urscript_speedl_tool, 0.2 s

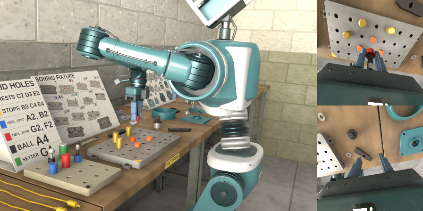R 107 265 1585, 1 100 0, 44 0 90, 50. L -70 300 1231, 0 100 -1, 44 1 90, 25. Base. Camera 431, 1 20 98, 100 -6 0

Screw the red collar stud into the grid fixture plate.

speedl(in_tool([0.000, 0.000, 0.000, 0.00, 0.00, 0.00]), a=5) # right
rq_move(140) # right
speedl(in_tool([-0.081, 0.258, 0.028, 0.00, 0.00, 0.00]), a=5) # left
rq_move(214) # left
set_base([0.000, 0.000, 0.00])
